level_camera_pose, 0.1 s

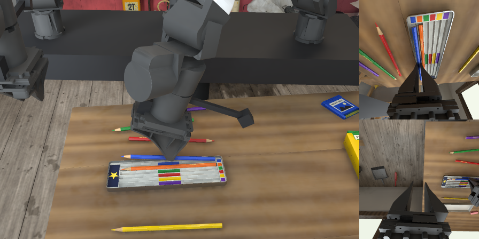R -248 352 502, -1 100 -1, 100 1 0, 28. L -14 470 477, -36 93 -2, 6 0 -100, 6. Camera 498, 0 63 78, 100 0 0
R438588375499600499600501500028 L496617369464593498506500400006

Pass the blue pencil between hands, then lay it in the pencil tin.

L497618370465594499506501400001
